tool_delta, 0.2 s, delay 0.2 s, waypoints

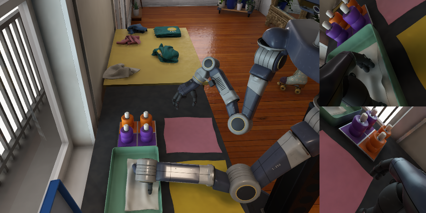R 129 745 1010, 0 100 0, -98 0 -20, 70, tips 15 4 124, 24 90 126, 6 89 125, -10 40 66, -22 39 59. L -45 829 619, 0 100 0, 18 0 -98, 78, tips 15 -1 125, 23 -95 126, 6 -93 125, -10 -41 65, -21 -39 59. Base. Camera 848, 0 60 80, 100 0 0

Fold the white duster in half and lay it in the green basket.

R499499500500500501499t500500500i500500499m500500500r500500499l501501499 L502500502500500499447t502464496i499519500m500518498r500500497l501500497 B500500500
